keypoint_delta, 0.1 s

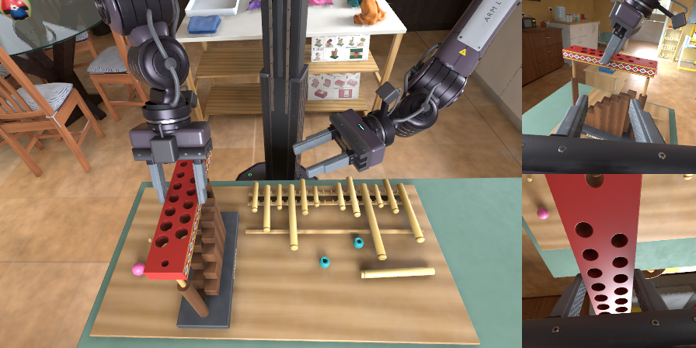R -151 372 278, -1 91 -41, 100 0 -3, 56. L 64 365 346, -94 17 -31, -31 0 95, 50. Base. Camera 662, -4 76 65, 100 5 0

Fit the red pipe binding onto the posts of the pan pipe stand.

R501503501510500500490500501 L500500500 B500500500
